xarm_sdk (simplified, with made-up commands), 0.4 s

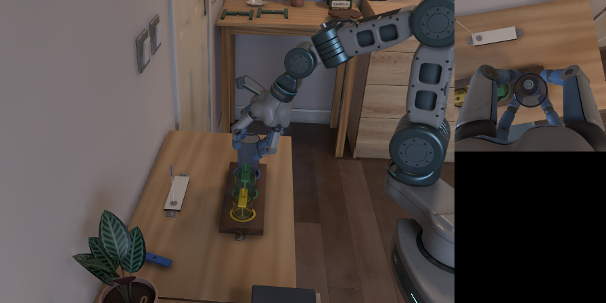R 457 -329 108, 42 -14 -90, -83 -47 -31, 57, tips 0 -37 157, 38 0 157, 0 38 157, -37 0 157. Base. Camera 571 705 714, -5 -85 -52, -100 5 0
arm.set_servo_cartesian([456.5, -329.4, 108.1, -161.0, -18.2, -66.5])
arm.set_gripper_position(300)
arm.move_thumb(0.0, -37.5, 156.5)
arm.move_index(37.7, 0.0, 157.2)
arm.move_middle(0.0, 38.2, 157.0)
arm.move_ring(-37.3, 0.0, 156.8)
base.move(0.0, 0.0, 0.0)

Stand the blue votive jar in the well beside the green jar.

arm.set_servo_cartesian([457.3, -326.0, 103.3, -161.2, -18.1, -65.7])
arm.set_gripper_position(221)
arm.move_thumb(0.0, -30.6, 154.5)
arm.move_index(25.5, 0.0, 153.9)
arm.move_middle(0.0, 26.5, 153.6)
arm.move_ring(-25.9, 0.0, 153.3)
